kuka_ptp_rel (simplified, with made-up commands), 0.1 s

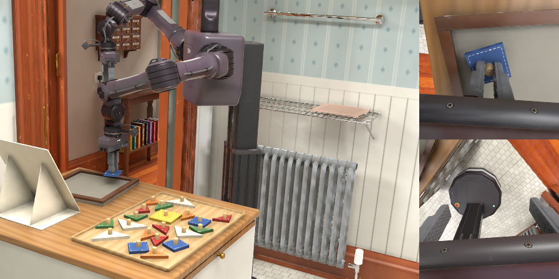R joints -41 141 60 114 -77 37 154, 423 -161 338, -4 3 -100, 10 -99 -4, 110. L joints 86 41 -106 104 -73 -7 109, 437 170 75, 0 1 -100, 69 72 0, 11. Torso joints 787. Base. Camera 631 2052 682, -27 -93 -25, -96 27 5

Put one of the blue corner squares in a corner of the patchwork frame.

R: PTP_REL {A1 -0.21, A2 -0.08, A3 -0.05, A4 0.15, A5 0.17, A6 -0.27, A7 0.13}
L: PTP_REL {A1 -0.17, A2 -4.35, A3 0.12, A4 -5.00, A5 -0.24, A6 1.55, A7 -2.44}
L: GRIP(0.4)
SET_torso({t1 1.9})
